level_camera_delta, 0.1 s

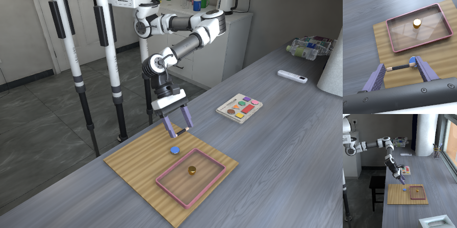R 33 499 596, 39 81 -43, -75 1 -67, 69. Base. Camera 1362, 0 59 81, 100 0 0

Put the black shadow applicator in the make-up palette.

R536497541501499500496 B500500500
